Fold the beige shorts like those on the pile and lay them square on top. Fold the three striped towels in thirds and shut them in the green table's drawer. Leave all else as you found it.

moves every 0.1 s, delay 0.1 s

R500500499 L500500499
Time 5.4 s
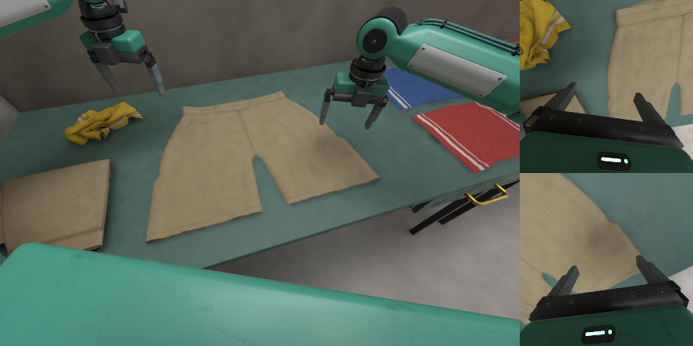C553 R557595362500600499599500486110e628551304 L423575371500600499599500486110e361533304 E508553

E510499
E535497
E568494
E598491
E612489
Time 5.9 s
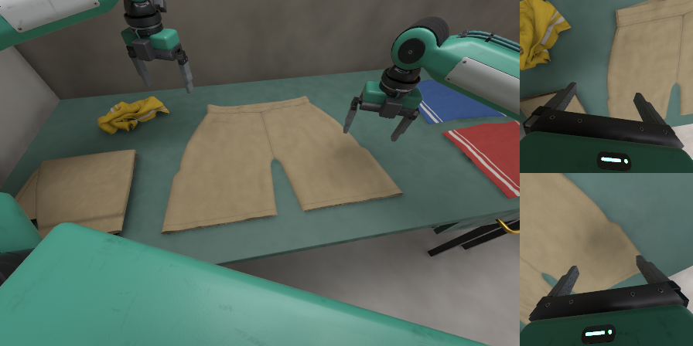C552 R578595351499600499595500469110e638551281 L448576382500600499595500470110e374533327 E518553

E607490
E582492
hold
hold
hold
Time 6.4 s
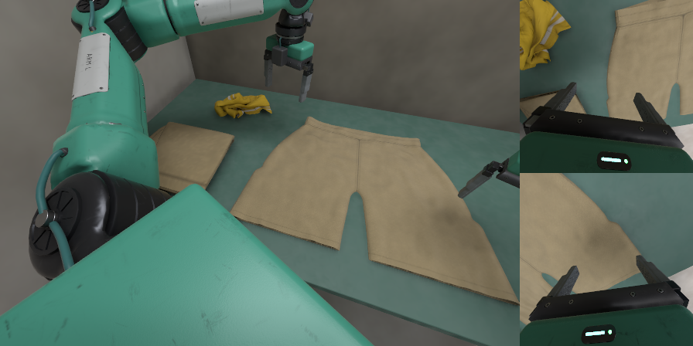C550 R622596304499600500572500430110e646552215 L519576389500600499572500431110e429534372 E544550

hold
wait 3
E497500
E481499
E455496
E424493
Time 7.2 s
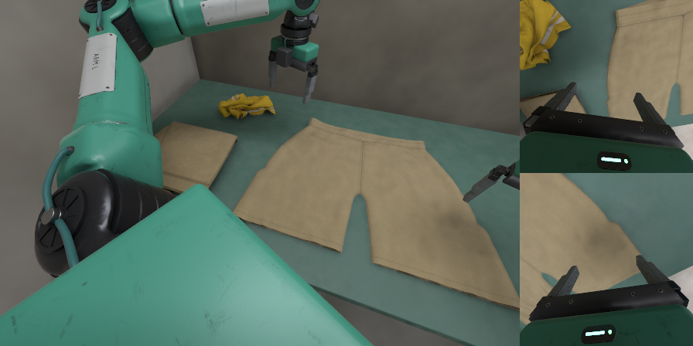C550 R621596305499600500572500431110e646552215 L518576389500600499572500431110e428534371 E544550

E394490
E369488
E350487
E340486
E338486
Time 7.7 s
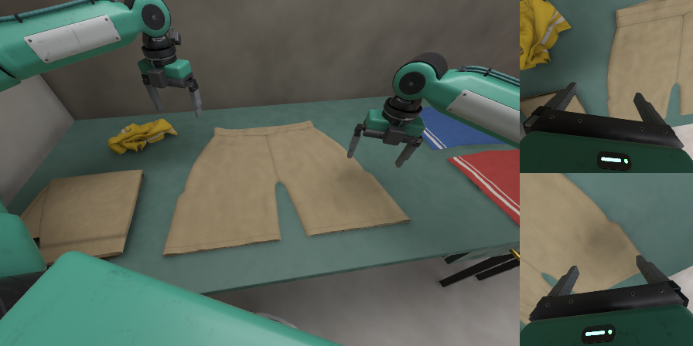C547 R564597357500600499598500480110e632553295 L432577374500600499598500480110e365535311 E512547

E345486
E361488
E384490
E413492
E446495
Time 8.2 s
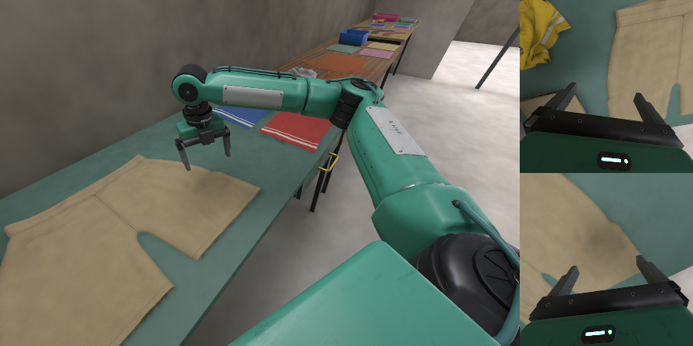C543 R455598364500600499583500556110e547554370 L350579281501600500583500556110e349536189 E466543

hold
hold
hold
hold
hold
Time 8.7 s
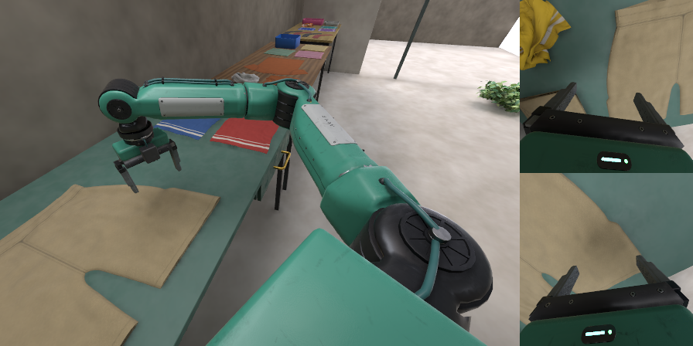C542 R431599353500600499571500571110e520554376 L344579252501600500571500571110e359536162 E455542

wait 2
R501497500e500497500 L501497500e500497501
R501491500e500491500 L501490500e500490501
R501483500e500484500 L501482499e500483501
R501476499e499479500 L501476499e500480501
R501477499e499480500 L501478499e500480501
R501480499e499481500 L501481500e499481501
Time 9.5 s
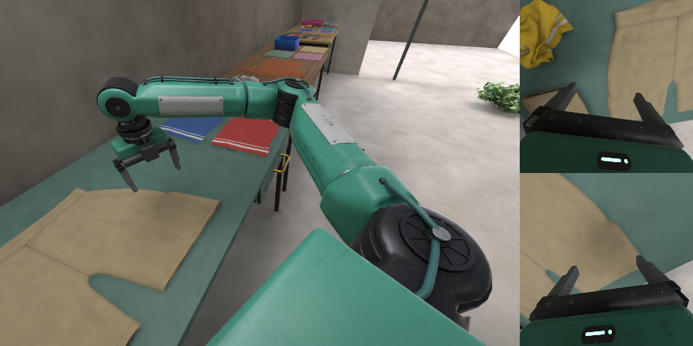C542 R431597354500600499571500571110e520554376 L344577252501600500571500571110e360536162 E455542

R501480500e500480500 L501479500e499480501
R501478500e500477500 L501477500e500477501
R501479499e500479500 L501479499e500478501
R501480499e499480500 L501481499e500480500
R500482500e499481500 L501481500e500480501
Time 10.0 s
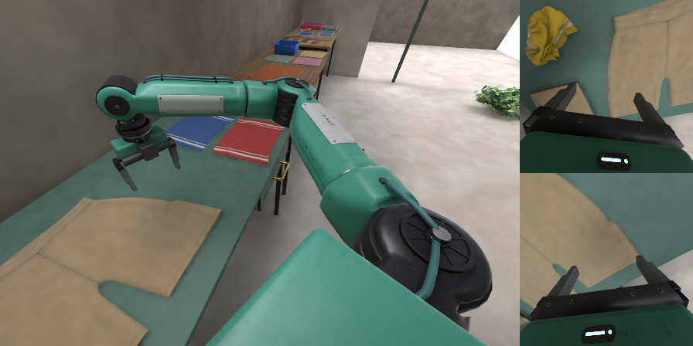C542 R431597353500600499571500571110e520554376 L344577252501600500571500571110e359536162 E455542

R501485500e500483500 L501485500e500482501
R501492499e500488500 L501492500e499487500
L501498499
hold
hold
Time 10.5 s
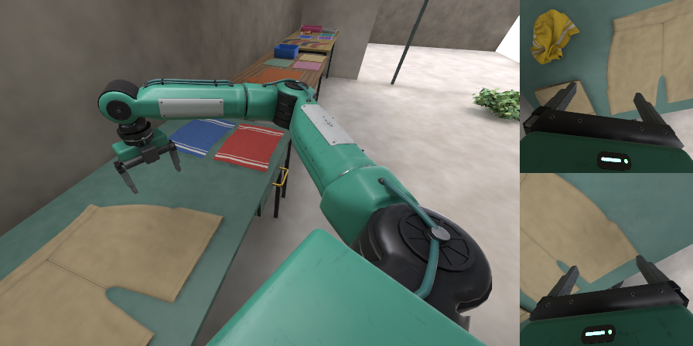C542 R430599353500600499571500571110e520555376 L344580252501600500571500571110e359537162 E455542

hold
hold
E507499
E525498
E550497
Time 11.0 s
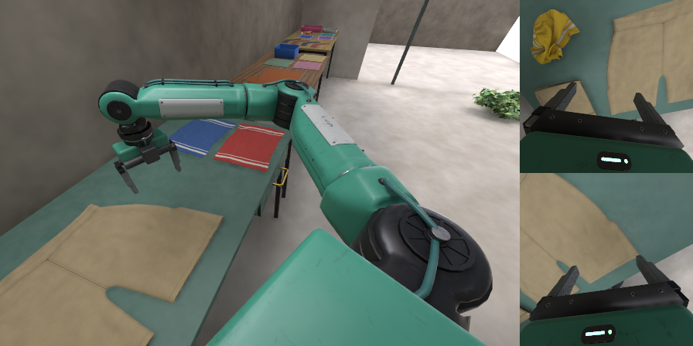C542 R431599354500600499571500570110e521555376 L344579253501600500571500571110e359537162 E455542

E579495
E607494
E631492
E650491
E664490
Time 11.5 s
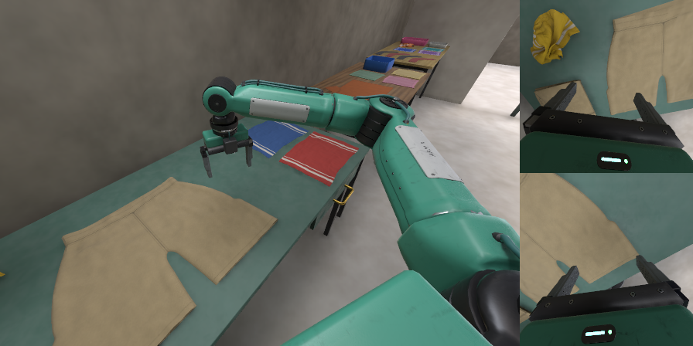C540 R488600371500600499594500534110e579555354 L367580315501600500594500535110e343537226 E480540

R501500499 E671490
E674490
E669490
E658490
E641491
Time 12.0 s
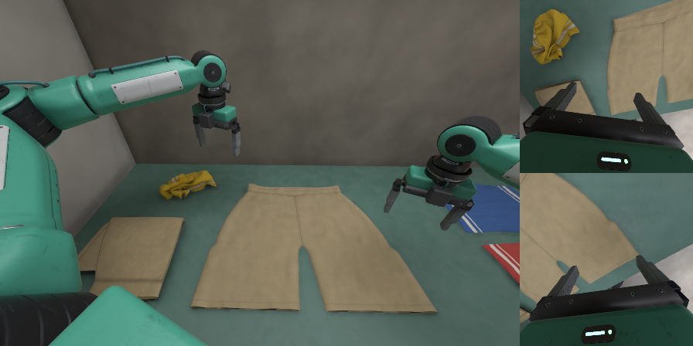C537 R603601326499600499585500448110e646556244 L484581387500600499586500448110e400538350 E531537

E619493
E593494
E563496
hold
hold
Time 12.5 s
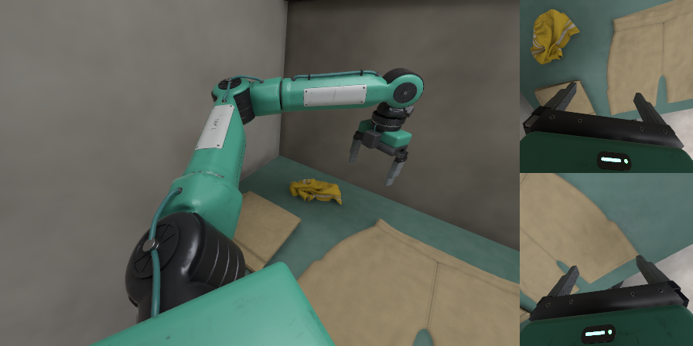C535 R640602248499600500539500408110e627557156 L578582367500600499540500408110e488539386 E567535

hold
hold
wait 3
E496502
E477509
E447521
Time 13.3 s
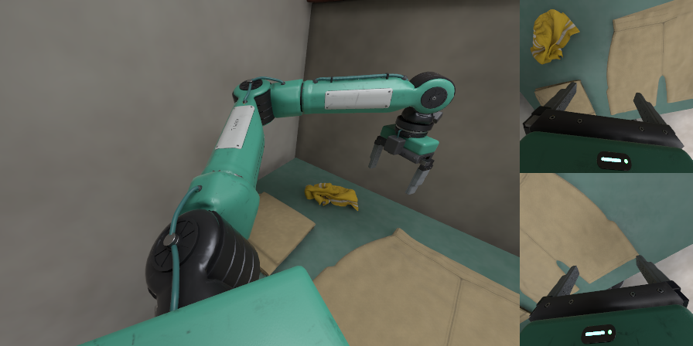C535 R641602241499600500534500406110e624557150 L585582363500600499535500406110e496539386 E570535

E412534
E383545
E364552
E359554
E367551
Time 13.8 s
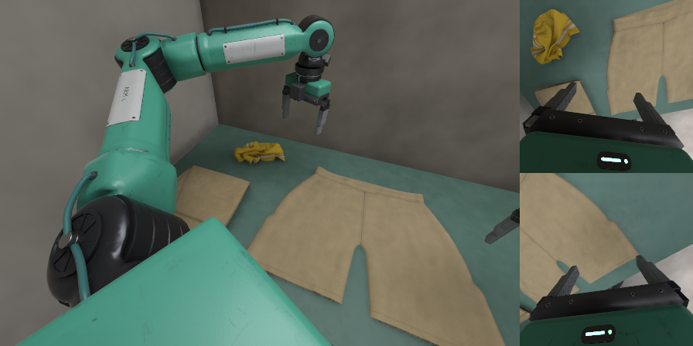C545 R621598304499600500572500431110e646554215 L517578388500600499573500431110e427536370 E544545

E387543
E419531
hold
hold
hold
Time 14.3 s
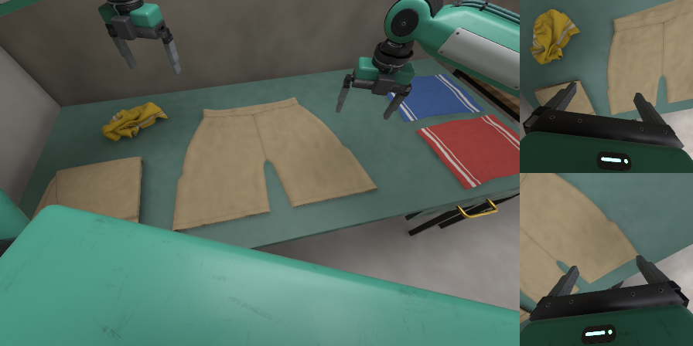C557 R564594360500600499598500480110e632550298 L431575376500600499598500481110e365532313 E511557

hold
hold
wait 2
R501502498 L505502501501500500500
R502504497500499500496 L510505504502499500496
R503506496500498500500 L515509508502498500500
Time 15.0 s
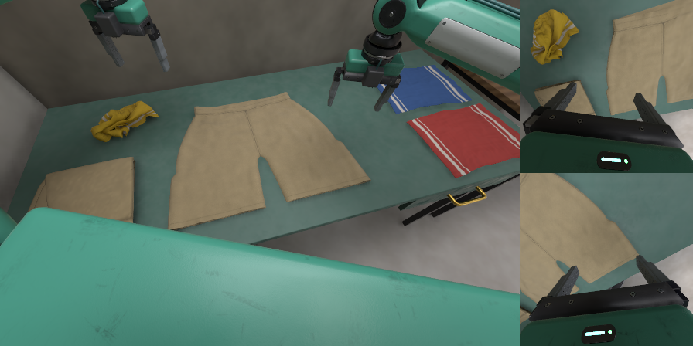C558 R561594362500600499598500482110e631550301 L428575375500600500599499483110e363532310 E510558

R504508494500497500497 L520512512503497500497
R505510493500497500500 L524515514504497500500
R506511493500497500497 L527516515504497500497
R506511492500496500500 L528516516504497500500
R506511492501496500496 L528516517504496500496e521498519
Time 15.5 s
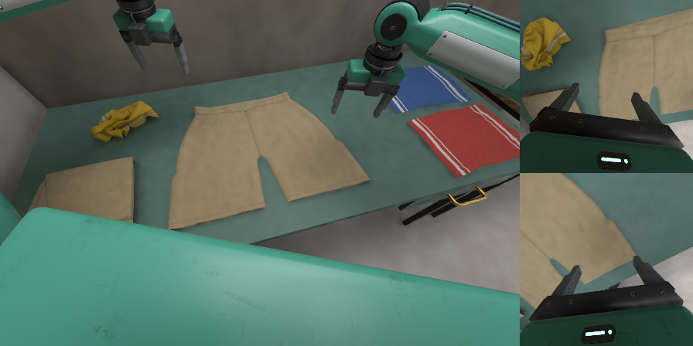C558 R563599359500600499599500487100e633552299 L439582382500600505599501488100e370532318 E510558

R506511492501497500500 L528517517505496500500e523497519
R506511492500497500497 L528517517505497500497
R505511492500496500500 L529517517505497500500
R505511493500496500497 L528516517505496500497
R506511493500496500500 L528517516505497500500
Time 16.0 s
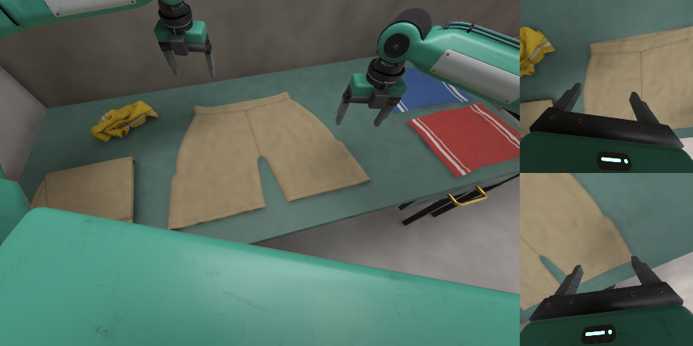C558 R566604355500600500600500494093e637555295 L454590392499599513600502495093e382531328 E510558

R506512492500497500496 L528517516504497500496
R505512492500497500500 L528517516504497500500
R506511492500496500497 L528516517505496500497
R506510493500496500500 L528516517505496500500e529504515
R505511492500496500497 L527516516505497500497e531504515
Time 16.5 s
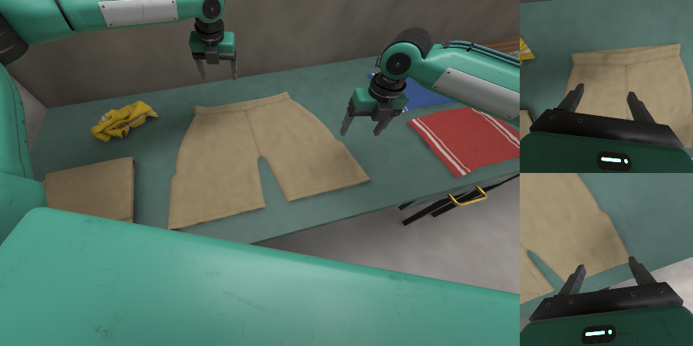C558 R569610352500600500600500501083e640558291 L470599401497598520600503501083e396535337 E510558

R505512492500497500500 L528516516505497500500e529507513
R506511493500497500496 L527517516505497500496e531508513
R505511493500496500500 L528517517504497500500
R505511492500496500497 L528516517504496500497
R505512492500497500500 L528516517505496500500
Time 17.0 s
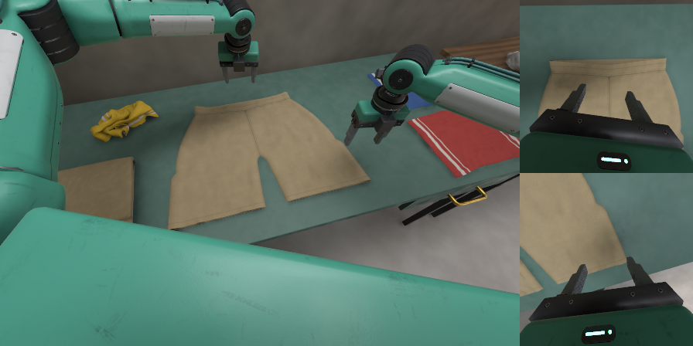C558 R572616348500600500600500508076e643560287 L484608411495596527600503508076e412538344 E510558

R506511493501497500497 L527516516505497500497
R505511493501496500500 L527516516505497500500
R505511492500496500496 L528516517505497500496
R505511492500496500500e504500494 L528517517505497500500e537512504
R506511493500496500497 L528516517505497500497e540512503
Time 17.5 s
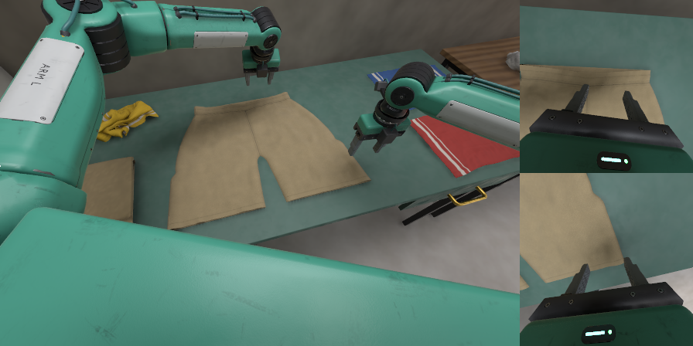C558 R575622345499600500599501515066e645563283 L499617420492594534599503515066e430545349 E510558

R505511492500497499500 L528516516505496500500
R505512492500497500497 L528516516505496500497
R505511493500496500500 L527516517505497500500
R505510493500496500497 L527515517504497500497
R504510493500497500500 L524514515504497500500
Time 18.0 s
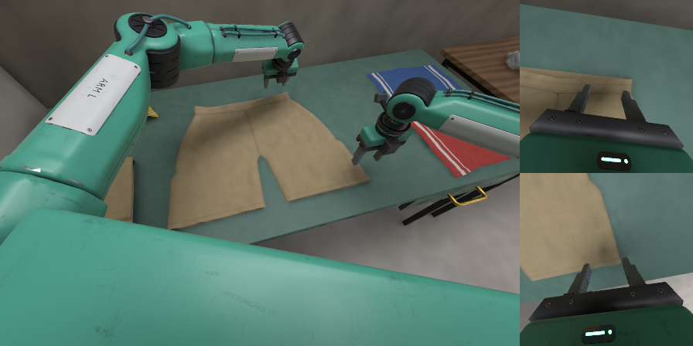C558 R578628341500600500598500521060e647564279 L514626430490591541598502521060e451553349 E510558

R504509494500498500500 L520512512504498500500
R502506496500498500500 L514508509503498500500
R501503497 L509505505
L504503502
L500501500501500499500
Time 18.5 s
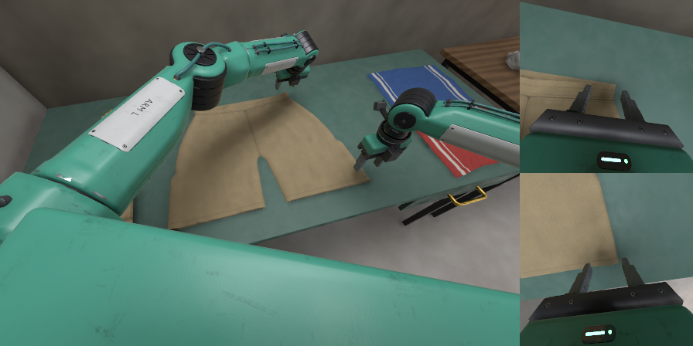C558 R580632339499600500597501525057e649565277 L524632436487589545597501526057e470562344 E510558

hold
L498499499501500500500
hold
hold
hold
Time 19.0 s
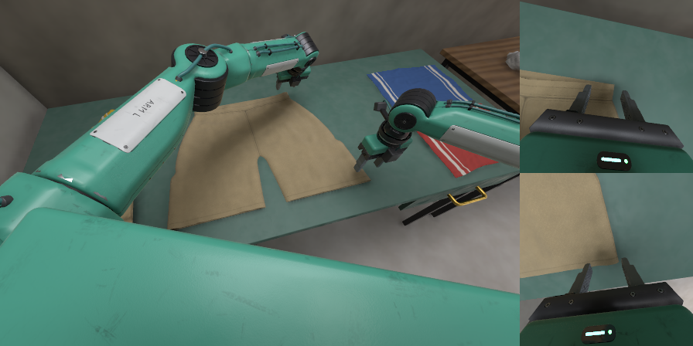C558 R580632339499600500597501525057e649566277 L524632436488588546597500526057e470562344 E510558

hold
R499501499
R498501498 L498500498
hold
R499500499
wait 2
R499502499 L499502499
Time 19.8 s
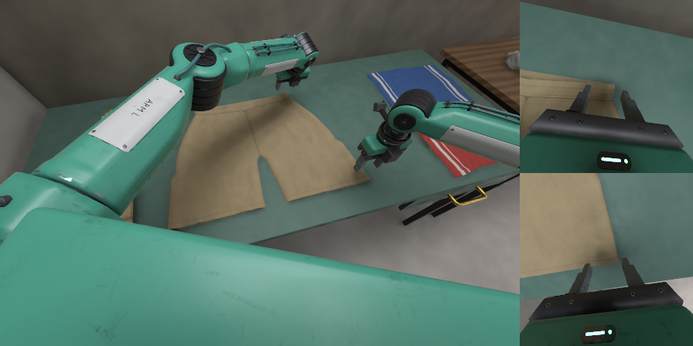C558 R580632338499600500597501525057e649566277 L524632436488588546597500526057e469562345 E510558

R499504499 L499504499
R500507500 L499506499
R500509500 L499508499
R499511499 L499510499
R499512499 L499511499
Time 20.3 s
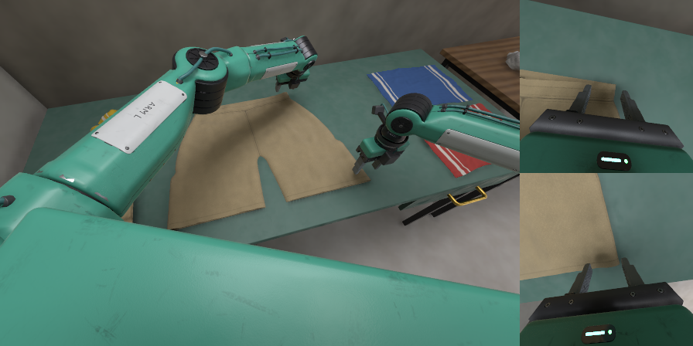C558 R580636338499600500597501525057e649567277 L524635436488588546597500526057e470564344 E510558

R500512499 L499511499
R500513499 L500511499
R499513499 L499511499
R499512500 L499511499
R499511500 L498510500
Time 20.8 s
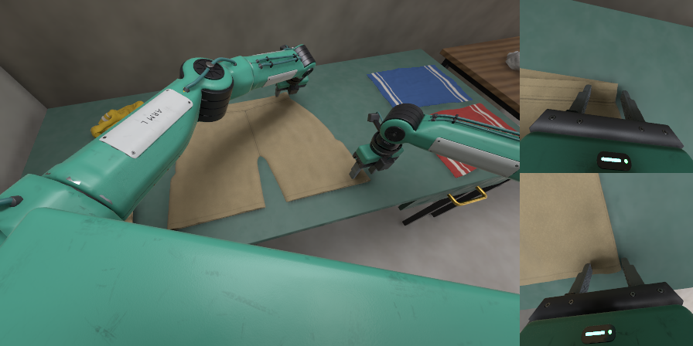C558 R580642338499600500597501525057e648570277 L524641436488588546597500526057e472568343 E510558

R500509499 L499508500
R500507499 L499507499
R500505500 L499505498
hold
hold
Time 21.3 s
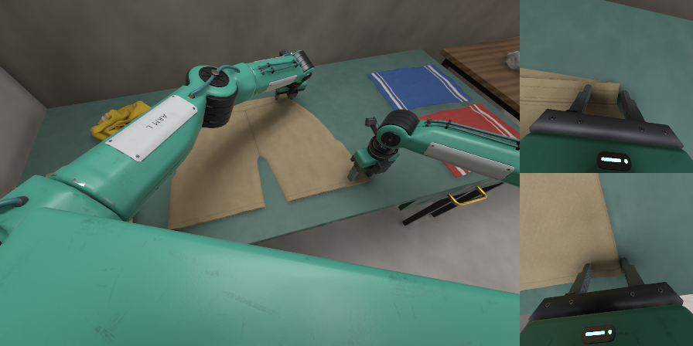C558 R580646338499600500597501525057e648572277 L524645436488588546597500526057e474571342 E510558

hold
R498502499500500499491 L498501499500500500491
R496502499500500499483 L496502498500500500483
R496503498 L495502498
R497503498501500500492 L495502498500500500475
R496503498 L496502498
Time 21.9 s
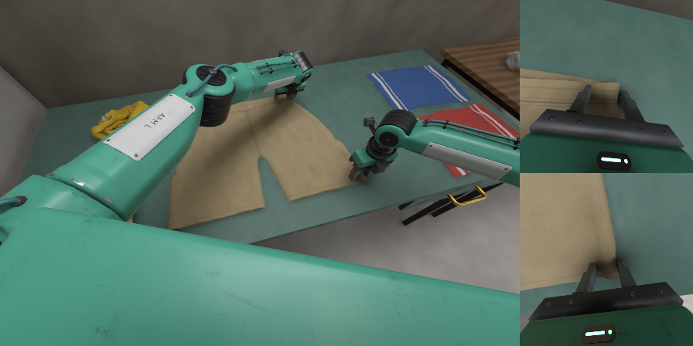C558 R579646338500600500597500525040e647572278 L523645436487588546597501526057e472571343 E510558

R496502498500500499492 L495502499500500499473e496495503
R496503498 L496502499e496497503
R496503498500500500492 L495502499499500499492e495499502
R495502498500500500500e498498504 L495502498
R496503498500500500492 L495502498500500500492
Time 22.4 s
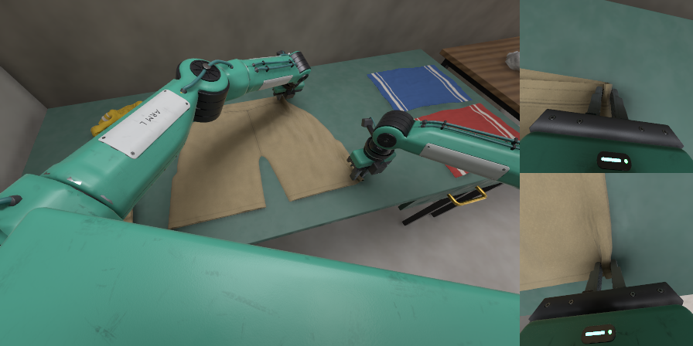C558 R577646338499600501597500526017e647572279 L521645436488588546597500526017e469569344 E510558

R496503498500500500492 L495502499500500500492
R496502497500500499494 L495502499500500500494
R495503497499500499494 L495502499500500500494
R495503498 L495502499500500500495
R497503498500500500500 L496502499500500500495
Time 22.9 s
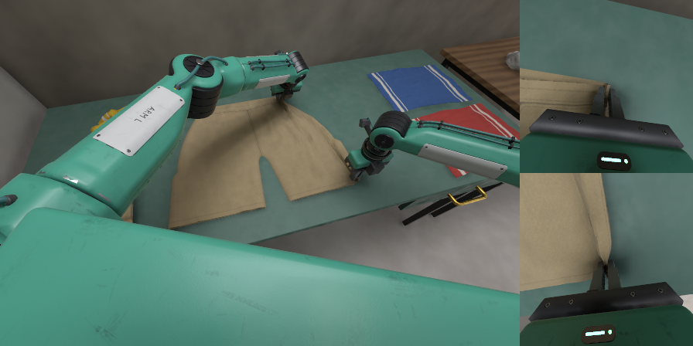C558 R575646338500600500597500525007e646572280 L519645435488588546597500525009e466567345 E510558

L497502499500499500495
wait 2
L498502500500500500500
R499502498
R498498498 L498499500
R498493498 L497496500500500499500
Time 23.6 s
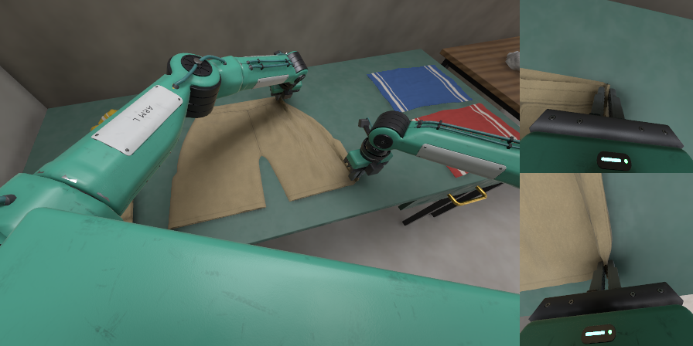C558 R575646337500600501597500525007e646572280 L519645435488588545597500526009e465567346 E510558

R497485498 L496492499
R496479498 L496487498501500498500
R494475498 L496484498
R493472498 L495483498501500498500
R492472497500500500490 L495483498500500498500
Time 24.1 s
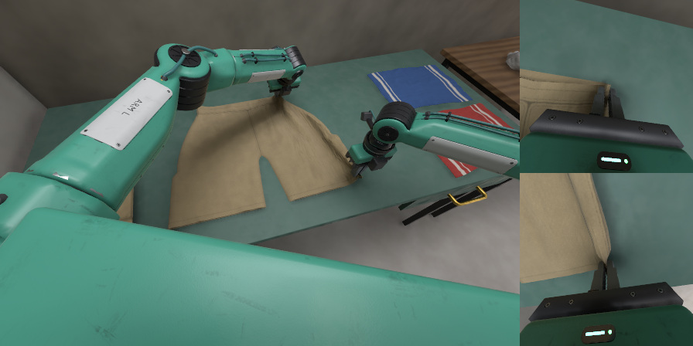C558 R573637337500600500597500526004e646569280 L518640435489588546597498526009e460563347 E510558

R490473496 L494483498500500498500
R489473496e497487507 L494484498501500498500
R488474496 L492485498501500498500
R486475496 L491485497500500498500
R484476495 L490485497500500498500
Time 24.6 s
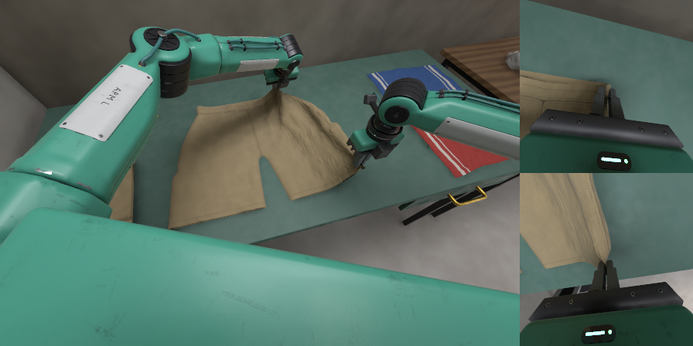C558 R568623335500600501597500526004e645563283 L515631434493588547597495525009e452557349 E510558

R482476494 L490486497501500498500
R480477494 L489487496501500498500e484488501
R479478494e489489515 L488487496501500497500
R479479494 L488487496
R478481493 L487488496500500498500
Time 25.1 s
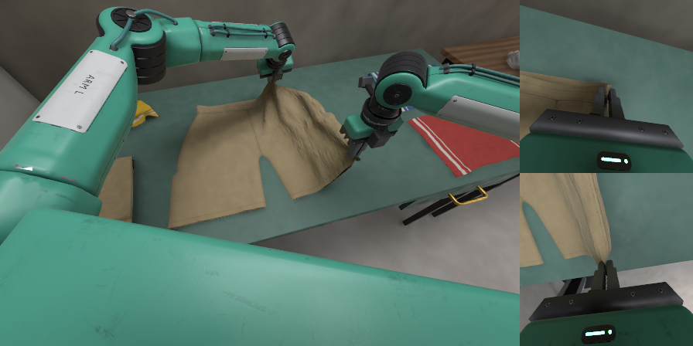C558 R559609333500600500597500525004e641557289 L510623432496588548596490525009e442550349 E510558

R477483493 L487491496500500498500
R476483493 L486490496500500498500
R475484493 L485490496500500498500
R474485492 L485490496501500498500
R473486492 L485492495501500498500
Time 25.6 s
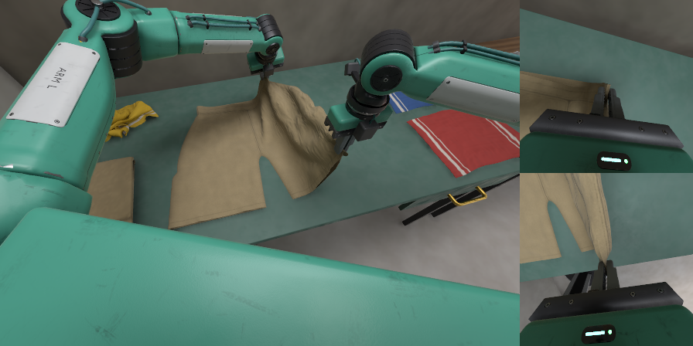C558 R547600329500600500597500526004e634553298 L502617431499588548596487525009e432546349 E510558

R473488492500500501500 L485493495
R473489492 L485493495500500498500
R474491492e478489516 L485494495
R473492492e477489516 L484495495501500498500
R472493492 L484496495
